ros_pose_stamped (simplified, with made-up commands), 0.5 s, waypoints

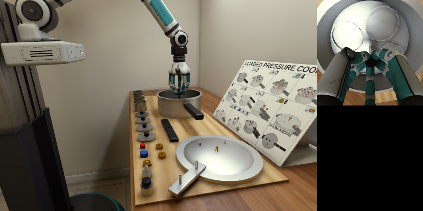R 631 46 118, -1 0 -100, -28 96 0, 15, tips 0 -15 146, 16 -5 147, 10 14 146, -9 12 146, -13 -4 146. Base. Camera 375 -828 328, 16 94 -30, 98 -18 -4
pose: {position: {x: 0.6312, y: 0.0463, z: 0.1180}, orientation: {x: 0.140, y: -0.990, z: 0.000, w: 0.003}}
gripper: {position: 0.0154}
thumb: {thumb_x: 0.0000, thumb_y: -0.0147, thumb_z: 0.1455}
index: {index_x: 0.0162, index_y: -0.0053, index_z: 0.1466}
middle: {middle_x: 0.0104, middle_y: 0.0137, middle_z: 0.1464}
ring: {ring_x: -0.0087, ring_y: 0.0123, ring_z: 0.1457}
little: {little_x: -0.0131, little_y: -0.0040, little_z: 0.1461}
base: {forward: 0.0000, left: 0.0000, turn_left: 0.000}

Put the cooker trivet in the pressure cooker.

pose: {position: {x: 0.6323, y: 0.0467, z: 0.0986}, orientation: {x: 0.140, y: -0.990, z: 0.000, w: 0.002}}
gripper: {position: 0.0003}
thumb: {thumb_x: 0.0010, thumb_y: 0.0033, thumb_z: 0.1345}
index: {index_x: -0.0133, index_y: 0.0052, index_z: 0.1251}
middle: {middle_x: -0.0059, middle_y: -0.0125, middle_z: 0.1249}
ring: {ring_x: 0.0079, ring_y: -0.0089, ring_z: 0.1277}
little: {little_x: 0.0128, little_y: 0.0041, little_z: 0.1271}
